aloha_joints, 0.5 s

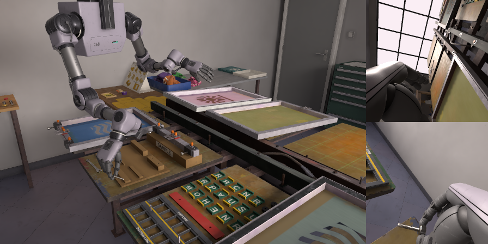R joints 19 2 67 -35 -82 88, 511 -392 70, 0 0 -100, 10 -100 0, 5, tips 14 32 124, 21 58 125, 5 45 62, -12 43 56, -28 40 51. L joints -24 35 132 -11 -51 4, 427 413 282, 42 53 -74, -90 36 -26, 96, tips 15 12 123, 26 -105 124, 5 -106 125, -16 -106 122, -40 -102 103. Torso joints 707. Base. Camera 1293 -1015 668, -54 76 -36, 81 58 0
[-0.417, 0.611, 2.307, -0.184, -0.898, 0.065, 1.00, 0.015, 0.012, 0.123, 0.026, -0.105, 0.124, 0.005, -0.106, 0.125, -0.016, -0.106, 0.122, -0.040, -0.102, 0.103, 0.324, 0.034, 1.166, -0.612, -1.439, 1.534, 0.05, 0.014, 0.032, 0.124, 0.021, 0.058, 0.125, 0.005, 0.045, 0.062, -0.012, 0.043, 0.056, -0.028, 0.040, 0.051, 0.707, 0.000, 0.000, 0.000]

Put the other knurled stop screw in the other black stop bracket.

[-0.420, 0.611, 2.308, -0.186, -0.897, 0.068, 1.00, 0.015, 0.012, 0.123, 0.026, -0.105, 0.124, 0.005, -0.106, 0.125, -0.016, -0.106, 0.122, -0.040, -0.102, 0.103, 0.321, 0.034, 1.168, -0.612, -1.439, 1.534, 0.00, 0.016, 0.040, 0.122, 0.020, 0.051, 0.123, 0.005, 0.045, 0.062, -0.012, 0.043, 0.056, -0.027, 0.040, 0.051, 0.707, -0.061, 0.007, 0.000]
